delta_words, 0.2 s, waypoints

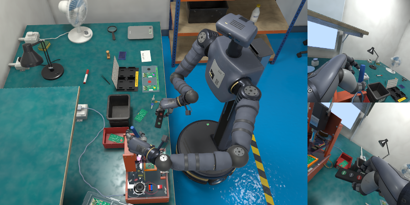R 37 1324 878, -37 92 -8, -93 -37 4, 20, tips 15 22 124, 15 69 125, 7 45 63, -11 43 55, -22 42 50. L -95 1111 638, -20 47 86, 94 35 3, 27, tips 15 -17 124, 15 -76 125, 6 -43 74, -10 -40 66, -21 -39 59. Base. Camera 1542, 0 81 59, 100 0 0

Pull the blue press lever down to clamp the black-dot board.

R right 0 close 15t502525492i504475491m500500500r500500500l500500500 L right 16 down 5 away 12 ccw 1 tipleft 4t500500500i500500500m500500500r500500500l501500500 B500500500
